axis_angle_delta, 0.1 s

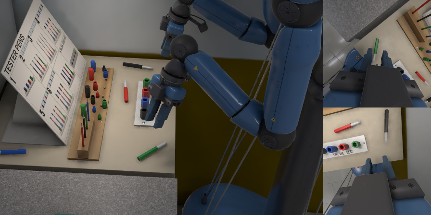R 350 -233 977, 26 0 -97, 0 -100 0, 30. L 371 132 989, 30 27 -91, 67 -74 0, 27. Base. Camera 362 1169 1943, -1 -75 -66, -100 -3 5

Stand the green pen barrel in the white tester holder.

right position: 0.0 0.0 -1.9
left position: 0.0 0.0 -1.9
base: 0.0 0.0 0.0
